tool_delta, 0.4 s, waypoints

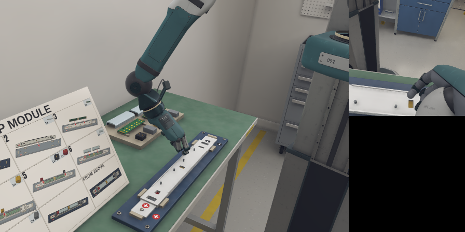R 53 529 897, 19 88 44, 66 22 -72, 37, tips 16 12 113, 15 84 119, 6 44 74. Base. Camera 606, 4 43 90, 100 -9 0

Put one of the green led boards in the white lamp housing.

R499453509509513557489t500506494i501490488m500500500 B500500500
